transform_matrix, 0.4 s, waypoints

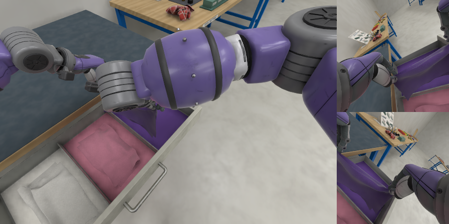R 448 80 909, 4 -2 -100, 94 -33 5, 0, tips 16 43 123, 22 53 126, 3 50 125, -12 47 122. L 521 266 908, 5 -2 -100, -92 38 -5, 0, tips 18 -44 122, 22 -58 125, 4 -53 123, -13 -52 122. Base. Head 6 54. Camera 166 8 1279, 58 6 -81, 10 -99 0
right matrix: 0.328 0.944 0.044 0.448 0.945 -0.327 -0.016 0.080 -0.001 0.047 -0.999 0.909; gripper: 0.000; thumb: 0.016 0.043 0.123; index: 0.022 0.053 0.126; middle: 0.003 0.050 0.125; ring: -0.012 0.047 0.122
left matrix: -0.383 -0.923 0.047 0.521 -0.924 0.382 -0.016 0.266 -0.003 -0.050 -0.999 0.908; gripper: 0.000; thumb: 0.018 -0.044 0.122; index: 0.022 -0.058 0.125; middle: 0.004 -0.053 0.123; ring: -0.013 -0.052 0.122
base: 0.000 0.000 0.000
head: 0.101 0.949

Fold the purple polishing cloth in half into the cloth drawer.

right matrix: 0.328 0.944 0.043 0.449 0.945 -0.328 -0.016 0.080 -0.001 0.046 -0.999 0.908; thumb: 0.018 0.063 0.114; index: 0.019 0.035 0.119; middle: 0.004 0.043 0.121
left matrix: -0.383 -0.923 0.046 0.522 -0.924 0.383 -0.016 0.266 -0.003 -0.049 -0.999 0.908; thumb: 0.018 -0.061 0.114; index: 0.020 -0.044 0.119; middle: 0.005 -0.050 0.122
